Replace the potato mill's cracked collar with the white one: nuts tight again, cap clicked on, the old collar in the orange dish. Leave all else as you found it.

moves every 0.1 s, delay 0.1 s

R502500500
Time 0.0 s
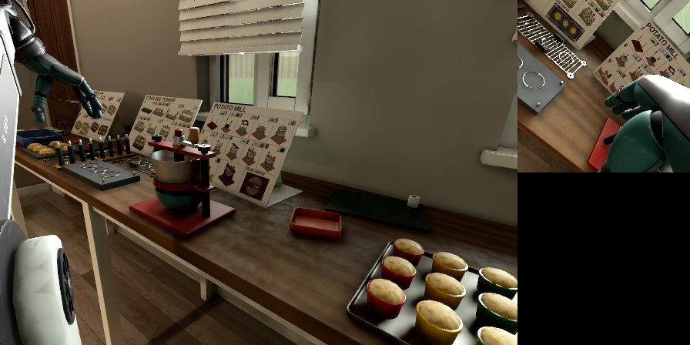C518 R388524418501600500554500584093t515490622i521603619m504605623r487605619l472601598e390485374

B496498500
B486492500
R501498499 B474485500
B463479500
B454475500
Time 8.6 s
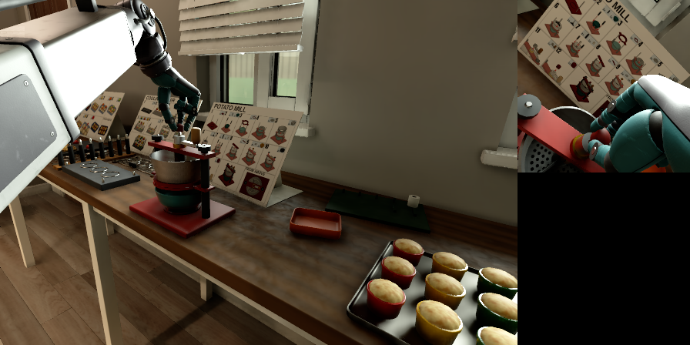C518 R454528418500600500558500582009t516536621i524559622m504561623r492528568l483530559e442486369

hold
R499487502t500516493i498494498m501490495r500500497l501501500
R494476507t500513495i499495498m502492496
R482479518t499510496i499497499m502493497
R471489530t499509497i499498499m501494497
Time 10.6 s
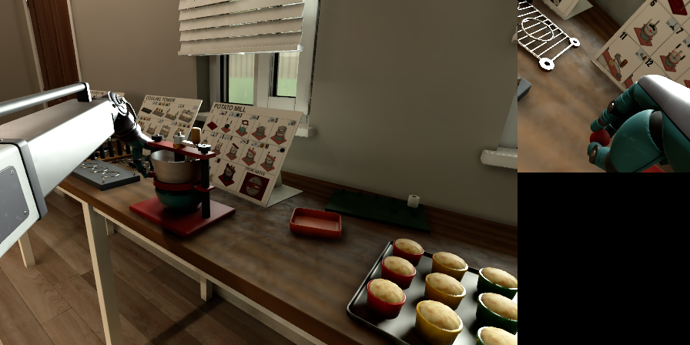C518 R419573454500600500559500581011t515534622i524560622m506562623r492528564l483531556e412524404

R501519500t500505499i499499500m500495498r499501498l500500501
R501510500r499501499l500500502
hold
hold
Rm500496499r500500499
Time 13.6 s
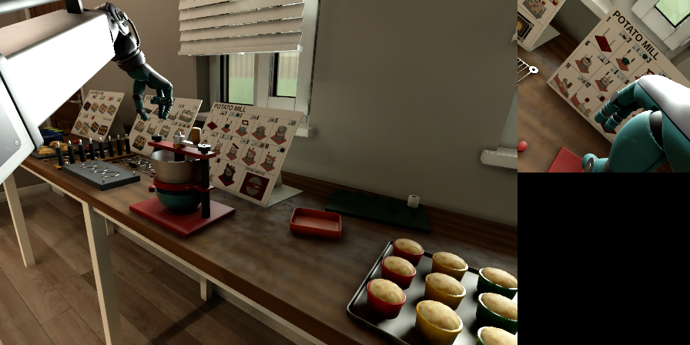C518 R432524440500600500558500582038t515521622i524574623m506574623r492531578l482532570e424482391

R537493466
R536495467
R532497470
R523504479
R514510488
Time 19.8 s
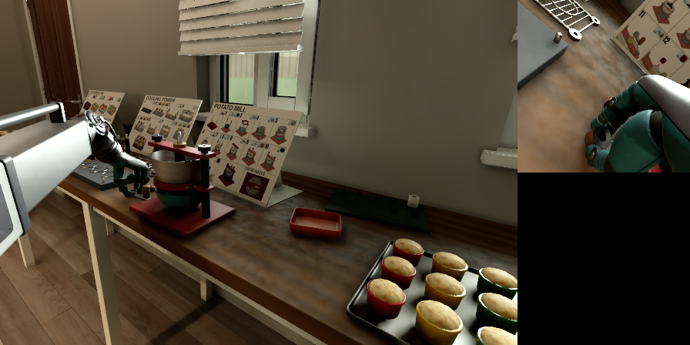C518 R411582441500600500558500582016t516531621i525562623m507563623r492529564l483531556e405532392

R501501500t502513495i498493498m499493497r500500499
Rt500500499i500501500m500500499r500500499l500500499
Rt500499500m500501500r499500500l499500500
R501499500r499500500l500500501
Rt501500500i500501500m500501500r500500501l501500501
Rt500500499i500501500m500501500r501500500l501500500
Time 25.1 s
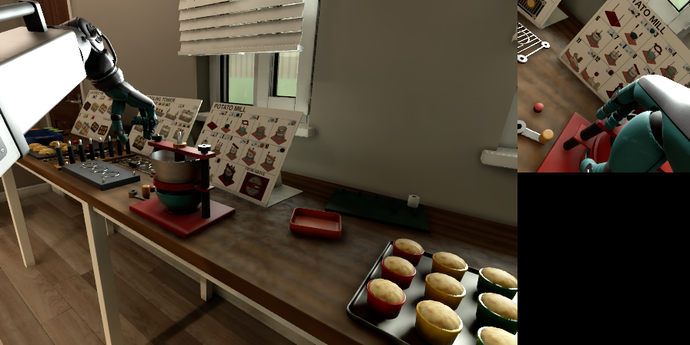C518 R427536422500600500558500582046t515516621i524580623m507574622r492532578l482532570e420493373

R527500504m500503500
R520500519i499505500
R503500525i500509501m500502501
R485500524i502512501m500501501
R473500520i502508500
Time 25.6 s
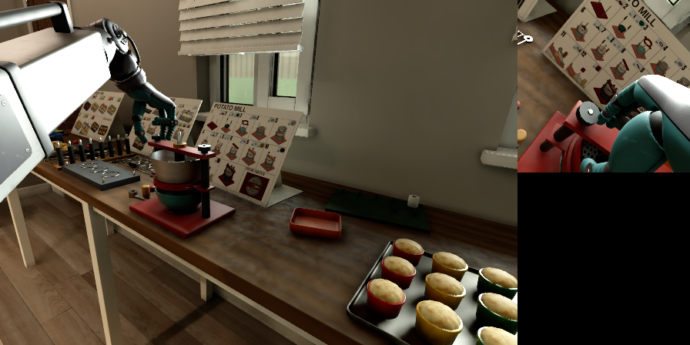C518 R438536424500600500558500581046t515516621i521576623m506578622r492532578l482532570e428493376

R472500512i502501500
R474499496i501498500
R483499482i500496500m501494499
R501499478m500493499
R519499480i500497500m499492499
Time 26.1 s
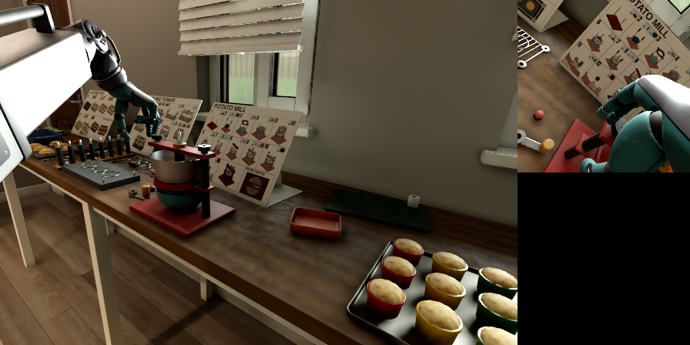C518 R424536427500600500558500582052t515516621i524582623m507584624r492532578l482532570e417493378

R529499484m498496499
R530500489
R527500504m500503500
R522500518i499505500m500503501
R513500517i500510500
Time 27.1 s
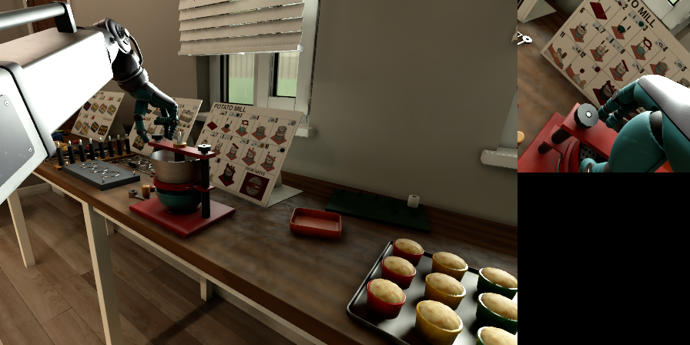C518 R439536424500600500558500581050t515516621i524582623m506579623r492532578l482532570e429493375

R481500515
R474500516
R472500511i501496500
R475500496
R483500481i500499500m501494499
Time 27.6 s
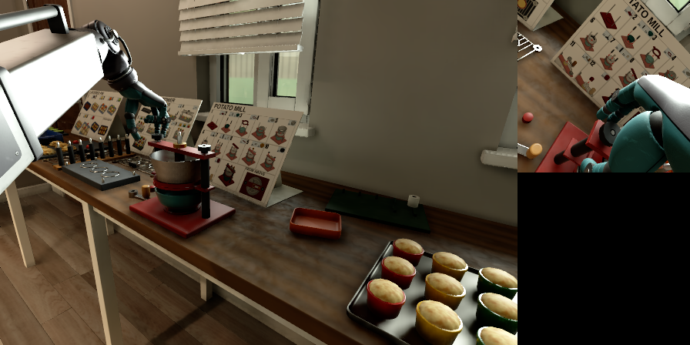C518 R429536430500600500558500581051t515516621i523579623m506584623r492532578l482532570e421493381

R502499477m500495499
R519499481m499494499
R529500485
R530500489m499504501
R527500504i499504501
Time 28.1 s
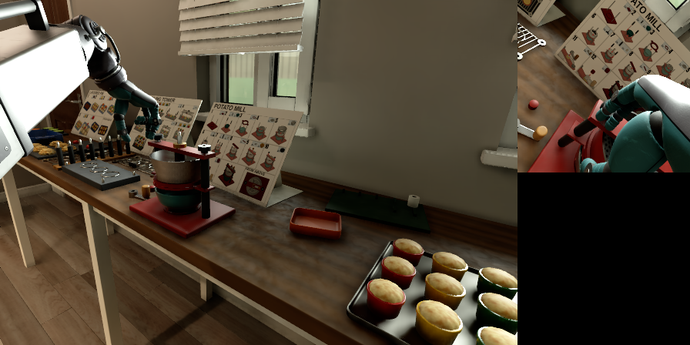C518 R430536420500600500558500582044t515516621i524575623m506575622r492532578l482532570e422493371

R520500519i500506501m500503501
R504500525i501510500
R486500524i502514500m500501500
R473500519i503509500
R471500512
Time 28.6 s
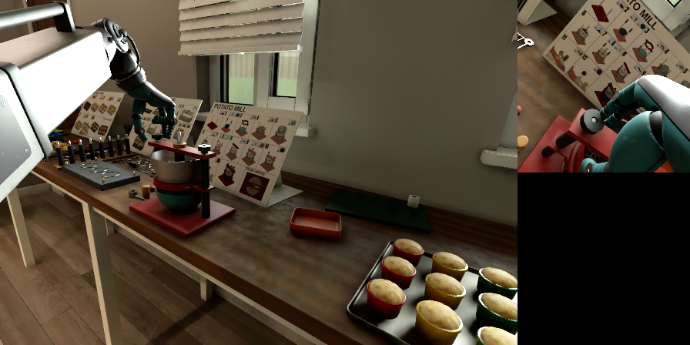C518 R435536427500600500558500581050t515516621i522583623m506579623r492532578l482532570e426492378

R474500496i501497500
R483499482i500495500m501494500
R502499478m500494500
R519499481
R529500485
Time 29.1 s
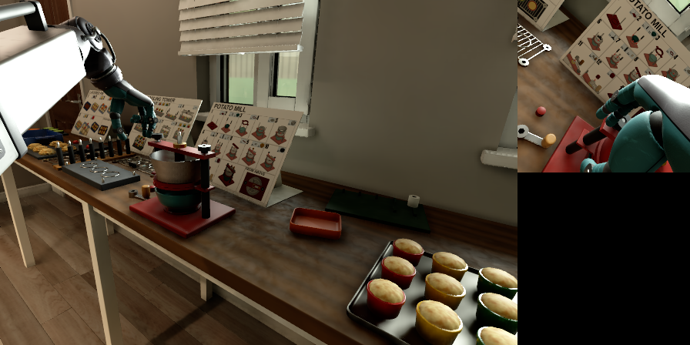C518 R425535424500600500558500582048t515516621i524580623m508578623r492532578l482532570e418492375

R531500490m499503500
R528500504m499503500
R520500519i499505500
R503500525i500508500m500502500
R485499523i501507500
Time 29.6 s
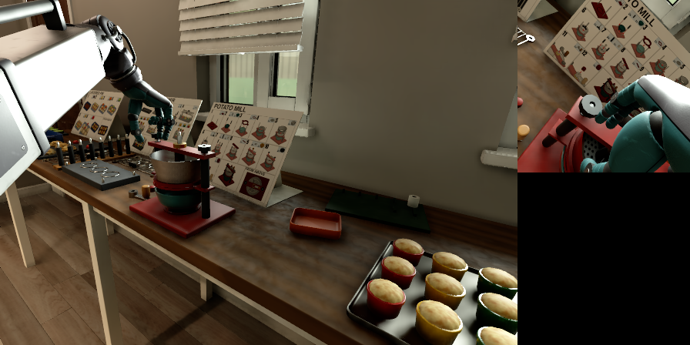C518 R437535422500600500558500582046t515516621i523575623m506578623r492532578l482532570e428493373

R474499518
R474499511
R476500496i500497500
R484500482m500495500
R501500478
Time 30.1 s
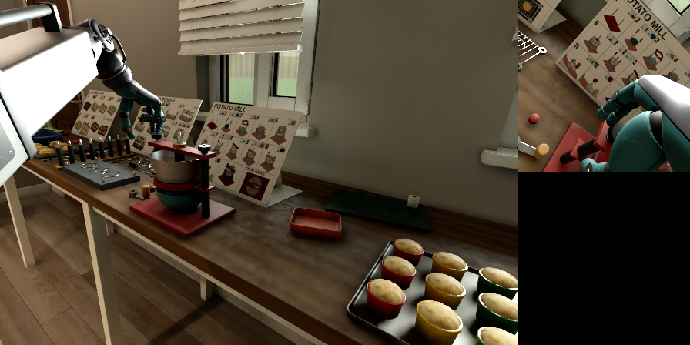C518 R426535429500600500558500581051t515516621i524582623m507582623r492532578l482532570e419492380

R519500481
R528500485
R530500490m499505500
R526500505
R519499520m500501500
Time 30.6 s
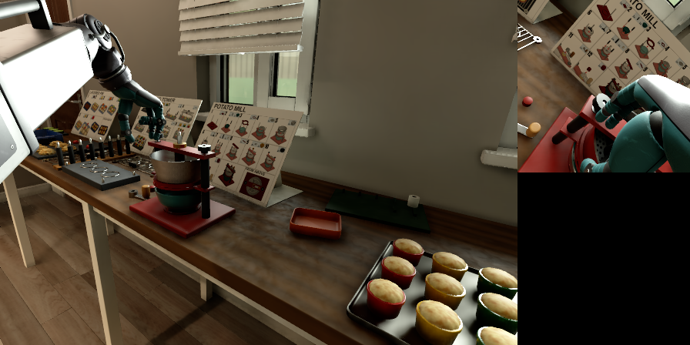C518 R433535419500600500558500582046t515516621i523575623m506578623r492532578l482532570e425493370

R501499525i501504500
R487500522i502504500
R491500517
R503499514i501498500
R507499509i500498500
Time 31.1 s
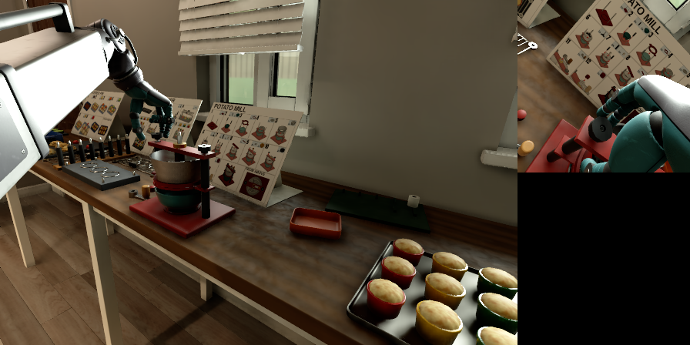C518 R434535429500600500558500581049t515516621i524582623m506579623r492532578l482532570e426492380

Ri499498500
hold
R501500500
Ri500498500m500498500
Rt500503501i500495500m500495500
Ri500495500m500495500
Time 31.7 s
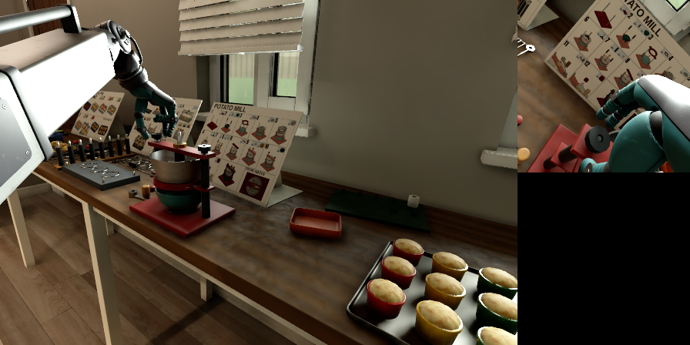C518 R436535431500600500558500581047t515516621i524579623m506578623r492532578l482532570e427492382

Rt500503500i500495500m500495500
Rt500503500i500495500m500495500
Ri500496500m500495500
Rt500504500i500495500m500495500
Rt500505500i500495500m500495500
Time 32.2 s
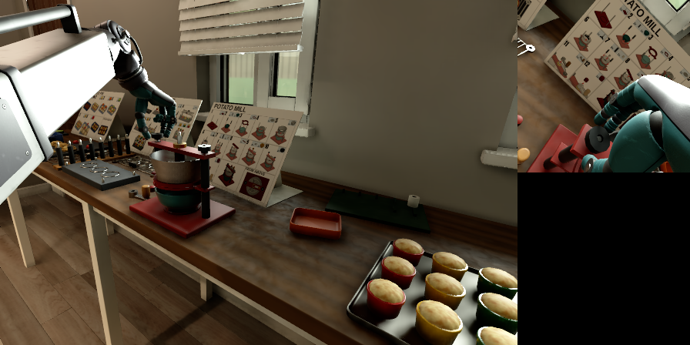C518 R436535431500600500558500581035t515520622i524571623m506570623r492532578l482532570e427492382

Rt500505500i500495500m500495500
Rt500505500i500495500m500495500
Rt500505500i500495500m500500499
Rt500505500i500500499
Rt500502499i500497499m500497499
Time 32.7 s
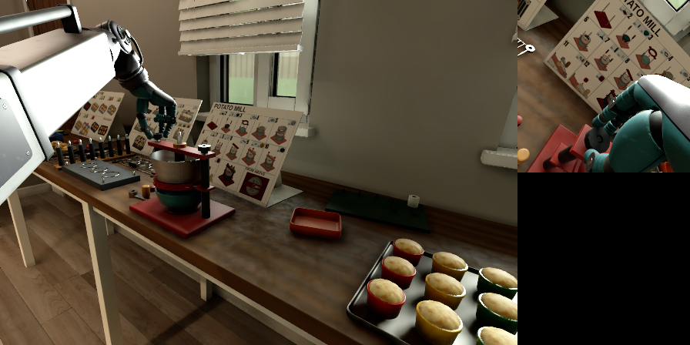C518 R436535431500600500558500581025t515526622i524566623m506566623r492532578l482532570e427492382

Rt501507498i499494499m500492499r500499498l500500499
R501499500t501510497i499492498m500491498r500499496l501499496
R501492500t501511497
R502484499t501513496i499492498m499492497r500499496l502499496
R505477497r500499496l502500496
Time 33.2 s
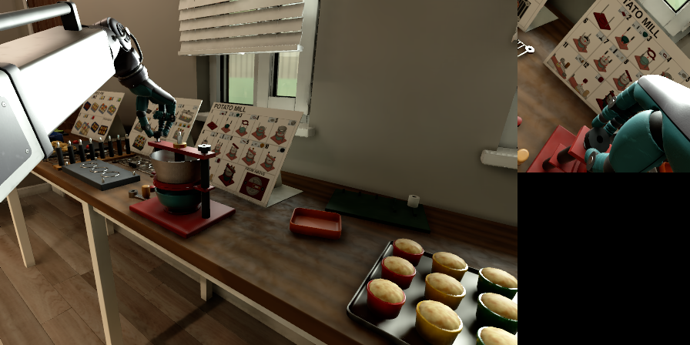C518 R436533431500600500558500582022t515527622i524565623m506564623r492531575l483531566e427491382

R510473494t502514495r500499496l501500496
R524475486r500499496l501499496
R538480478i498492498r500499496l500499496
R545484474t501514496r500499496l500500497
R546485474m500492497r500499496
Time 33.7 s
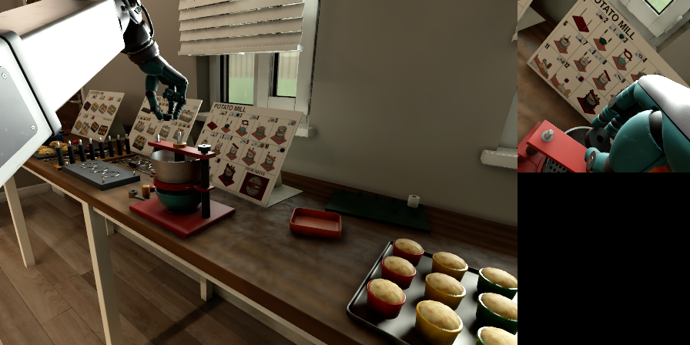C518 R447521423500600500558500581022t515528621i524564623m505564623r492529570l484530560e435481376

R546486474r500499496l500501498
R546488474r500500496
R546494473
R546502473
R541518477r500500497
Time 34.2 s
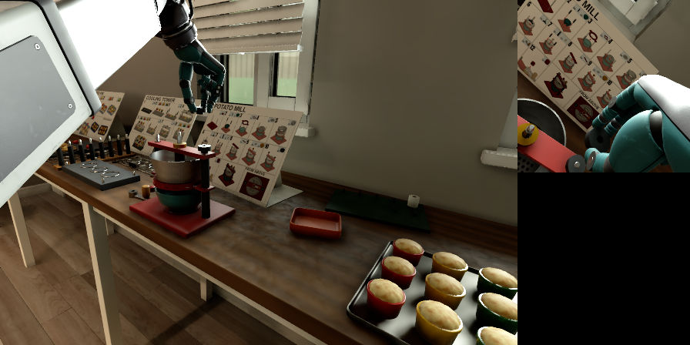C518 R471516408500600500558500582022t515527622i523564623m506564623r492529565l483531557e455476362

R534534481
R525544486
R519549490
R516551492
R515551492
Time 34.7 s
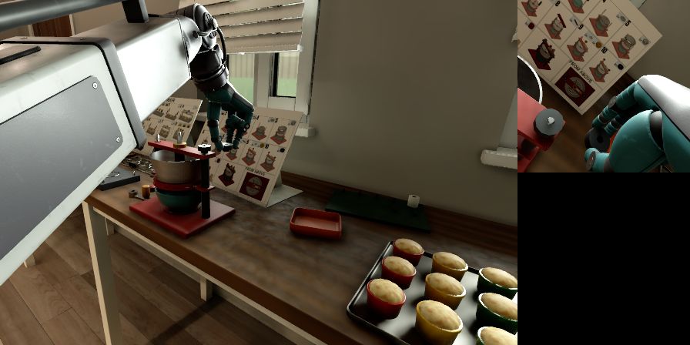C518 R486537399500600500558500582022t515527622i523564623m506564623r492529564l483531556e468492351

R515551492
R514551492
R513552493
R511551495500501500500
R507546497
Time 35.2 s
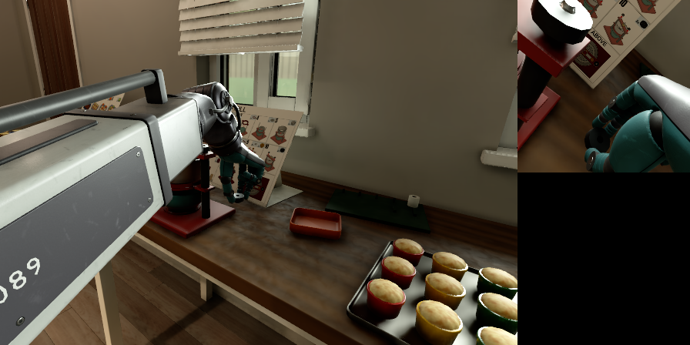C518 R493565395500600500558500582022t515527622i523564623m506564623r492529564l483531556e474516346

R503539499
R502529499
R501519500
R501509500
R501503500
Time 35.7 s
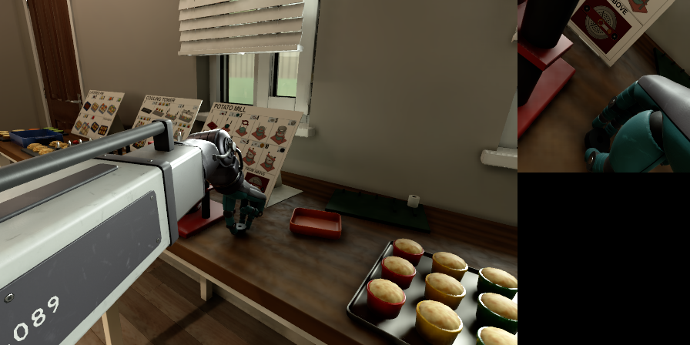C518 R494582394500600500558500581022t515527622i523564623m506564623r492529564l483531556e475532345

hold
hold
R501501500t500508498i500496499m500496499r500500499
Rt501500500i500501500m500500501r500500501l501500500
Rt500499500m500501500r499500500l500500499
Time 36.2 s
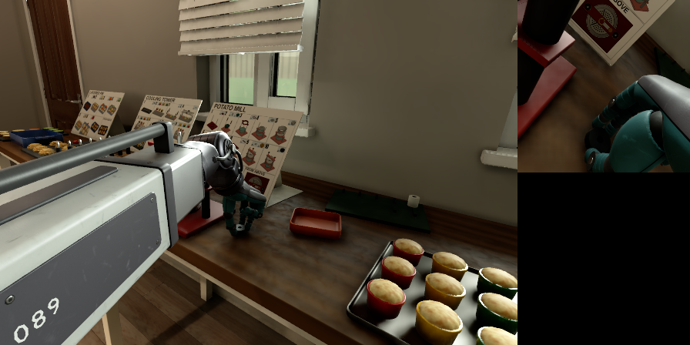C518 R494582394500600500558500581022t515527622i524565623m506564623r492529564l483531556e475533345

R501500500r500500499l499500500
Rt500499500i500501500m500501499r500500499l500500501
Rt500499500m500501500l500500501
Rt500495500i500505500m500506500r500500501
Rt500493500i500508500m500510500r500501506l500499505
Rt500495500l500500509
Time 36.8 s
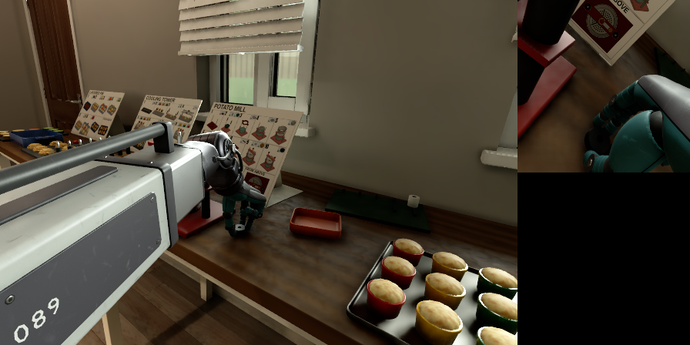C518 R494582394500600500558500581031t515523622i524569623m506569623r492528565l483531556e475533345

Rt500498500m501505500l500500508
R501498500t500501500m501501500r499502507l500501508
R501487500t500497500i500504500m501503500r499502507
R501473500i500505500m500504500l500502505
R499460501i500504500l500501502
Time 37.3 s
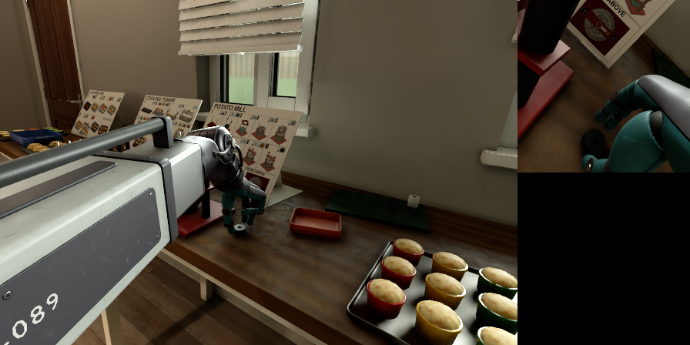C518 R493578394500600500558500581043t515519622i524576623m507577623r492531576l482531568e475531345

R497452502r500500501l500501502
R494448504t500499500
R490446505
R488447506
R488448507
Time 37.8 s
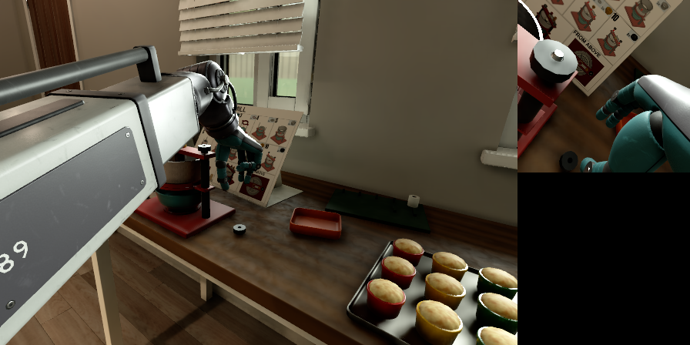C518 R490551396500600500559500581048t515516622i524579623m506579623r491531578l482532570e472510347

R485449508
R481451510500499500500
R474460513
R470472515
R474490513
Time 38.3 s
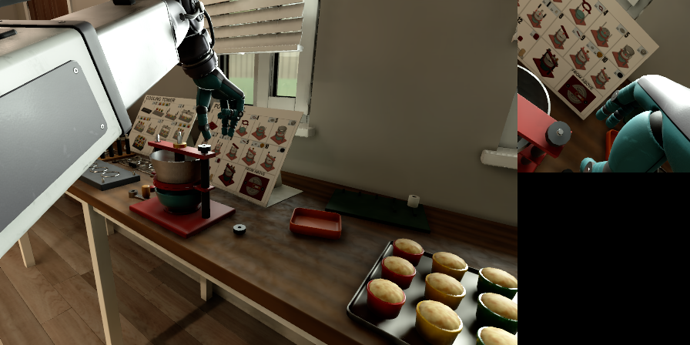C518 R478527402501600500558500581048t515516622i524579623m506579623r491531578l482532570e464487353

R483503509
R493506505
R498503502
hold
hold
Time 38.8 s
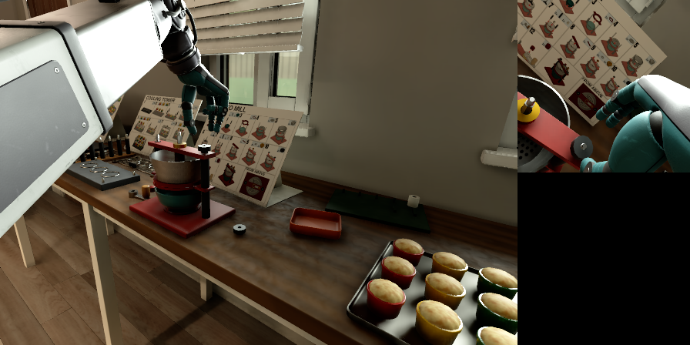C518 R472527405500600500558500581048t515516622i524579623m506579623r491531578l482532570e457486357

R492504495
R482508490
R474512486
R472515485
R482518489
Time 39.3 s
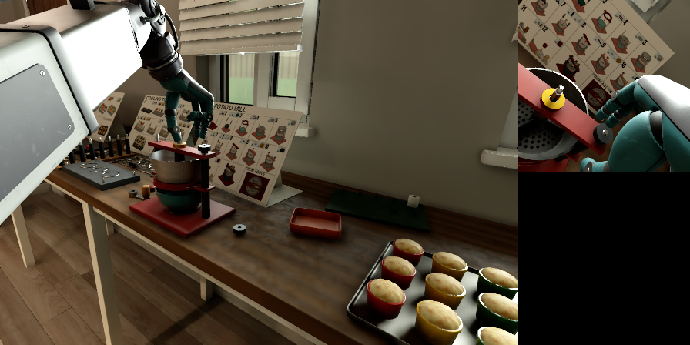C518 R462531401501600500558500581048t515516622i524579623m506579623r491531578l482532570e451489354

R495518494
R511512493
R523504488
R529500486
R530500490m499506501
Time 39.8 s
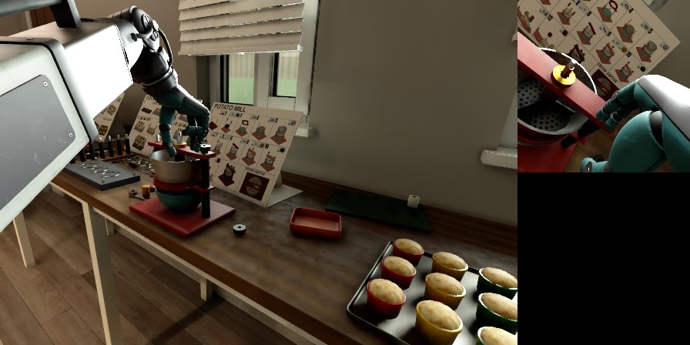C518 R464536395500600500558500582045t515516622i524578623m507575622r491531578l482532570e450495348

R528500504
R520500519i499506500m500501500
R503500524i500510501
R485500523i502513501
R473500519i502509500m500499500
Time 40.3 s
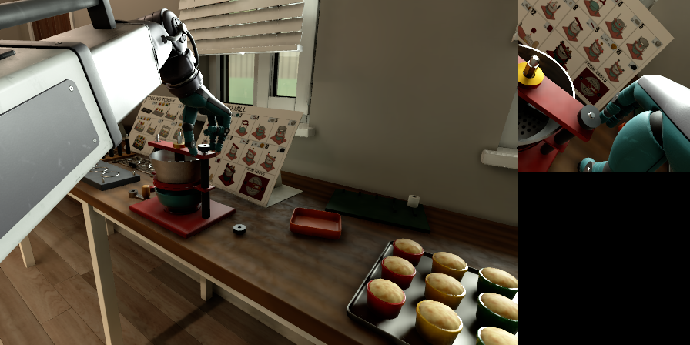C518 R473536400500600500558500581049t515516622i521580623m506580623r491531578l482532570e458495350

R471500512i502501500
R475499496i501497500
R483499482i501495500m501494499
R501499478m500494499
R519499480i500498500m499494499
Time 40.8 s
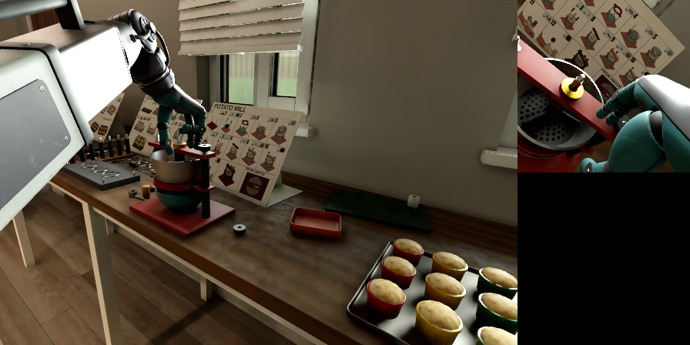C518 R460536400501600500558500582049t515516622i524580623m507580623r491531578l482532570e447495352

R529500484
R530501489m499503501
R528500504m500503501
R520499519i499506500
R503499525i500510500m500502500
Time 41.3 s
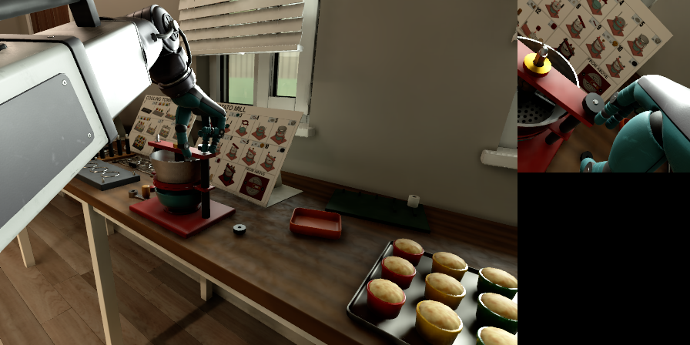C518 R472536395500600500558500582043t515516622i523571622m506577623r491531578l482532570e457495346

R485500524i501512500
R473500520i502508500
R471500512i502501500
R475500496i501497500
R483499482i501495500m501494499
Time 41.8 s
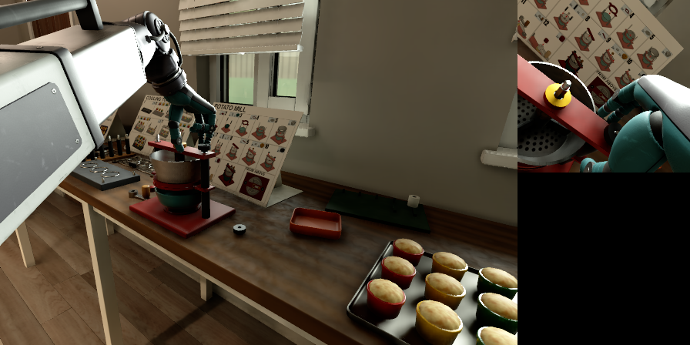C518 R463536404501600500558500581053t515516622i524584623m506584623r491531578l482532570e451494356

R500499477i500496500m500492499
R518499480m499491499
R529500484i500499500
R530500489
R528500504m500503501
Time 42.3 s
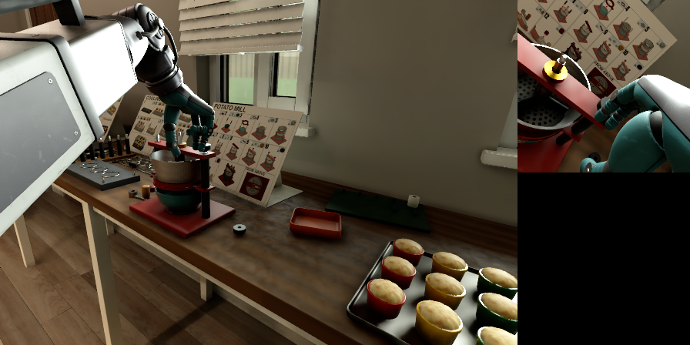C518 R467536394500600500558500582044t515516622i525575622m506575622r491531578l482532570e452495346

R522500518i499506501m500504501
R513500517i500510501
Ri501511501
R501500502
Ri500499500
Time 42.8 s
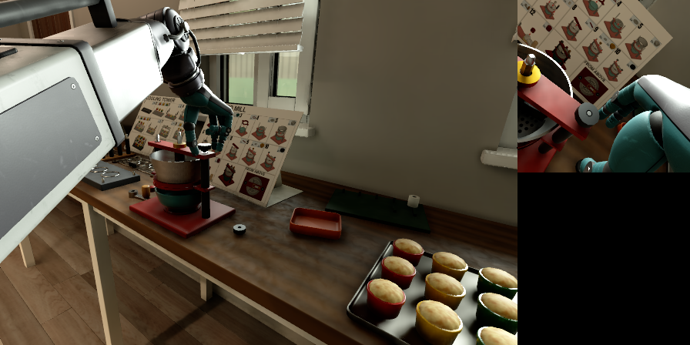C518 R474536398500600500558500582049t515516622i523582623m506579623r491531578l482532570e459494349

R500500502
R492500509i500497500
R483500515
R475500516
R472500511i501496500
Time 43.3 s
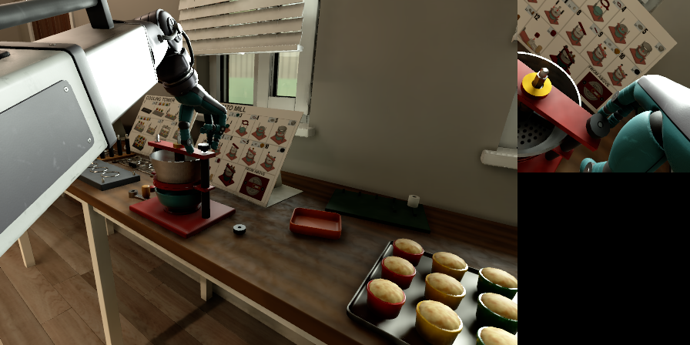C518 R469536402501600500558500581050t515516622i523582623m506580623r491531578l482532570e456494353

R475500496
R483499481i500499500m501494499
R501499477m500494499
R519499480m499493499
R528500484
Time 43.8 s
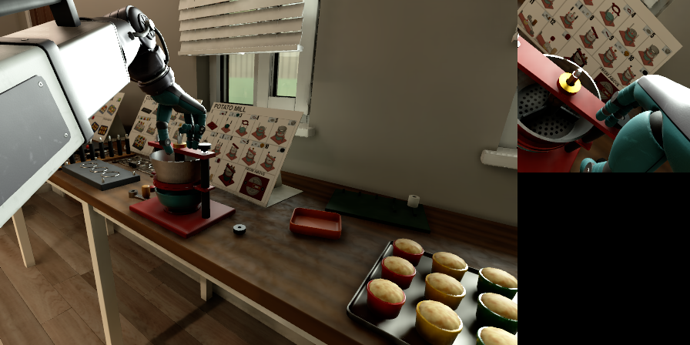C518 R461536397501600500558499582046t515516622i524579623m508576622r491531578l482532570e448494350

R530501489
R527500504i500504499m500503500
R520499519m500503500
R502499525i501507500
R485500523i502511501
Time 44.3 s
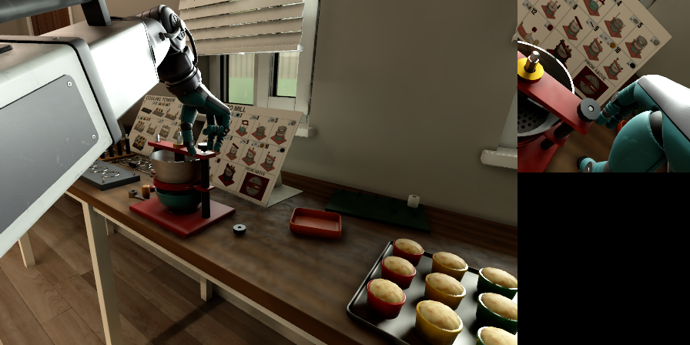C518 R474536397500600500558500581045t515516622i522574622m506578622r491531578l482532570e458494348

R473500519i503506500
R471500511i502500500
R475500496i500497500
R483500482i499497500m501494500
R500499478i499497500m500492500
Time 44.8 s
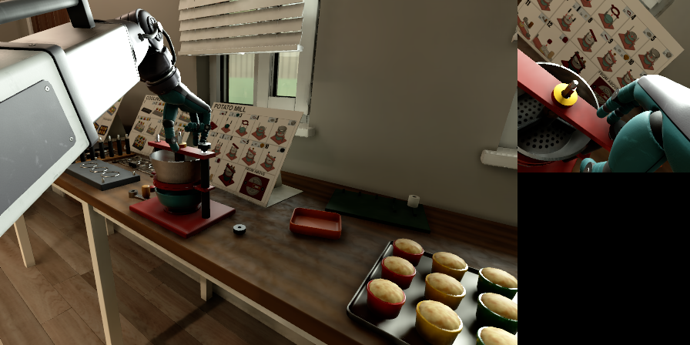C518 R461536402501600500558500581052t515516622i524582623m507584623r491531578l482532570e449494355

R518499480i500498500
R529500483m498496499
R530501489
R526500504m499502500
R519499519i500506500m500503500
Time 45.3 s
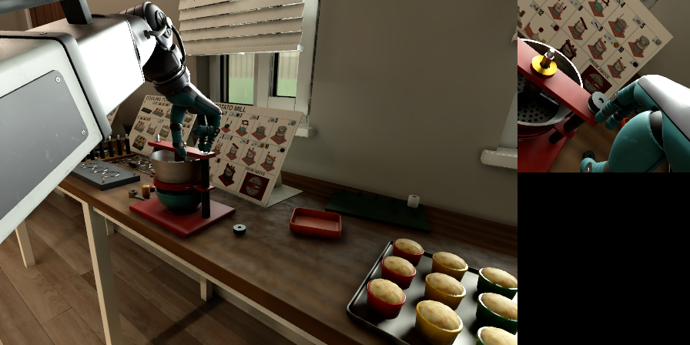C518 R470536393500600500558500582044t515516622i523575623m506576622r491531578l482532570e455495345

R501499524
R485500523i501506500
R475500517
R472500510i501498501
R476500495i500497500m500496500
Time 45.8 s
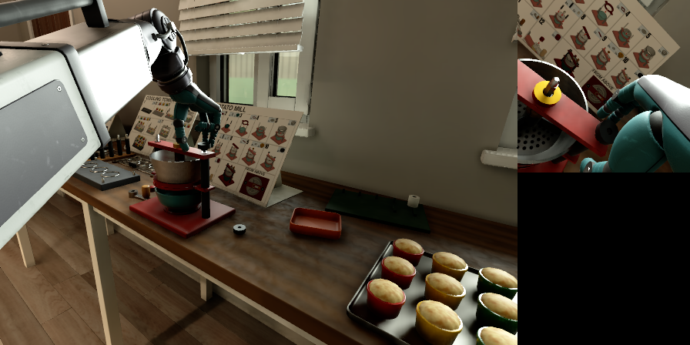C518 R466535404500600500558500581051t515516622i523582623m506583623r491531578l482532570e454494355

R485500482m500495500
R502500478
R518500481
R528500485
R529500490m499505501
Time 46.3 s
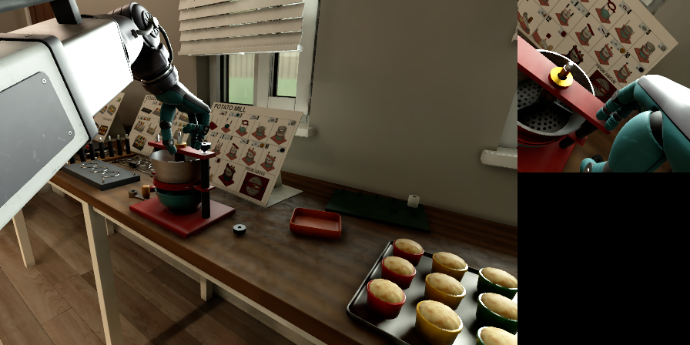C518 R464535395500600500558500582046t515516622i524578623m507575622r491531578l482532570e450494348

R526500504
R519500519i501505501
R502500524i501505501
R487500522i502505500
R491500518i501500500
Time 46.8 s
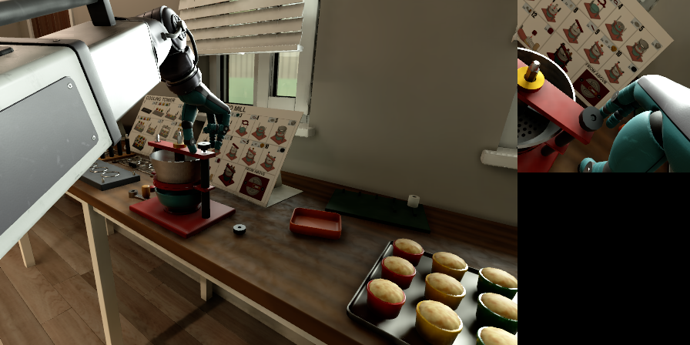C518 R472535400500600500558500581049t515516622i524582623m506579623r491531578l482532570e458494351

R503500514
R507500508i500498500
hold
Ri499498500
hold
Ri500499500m500498500
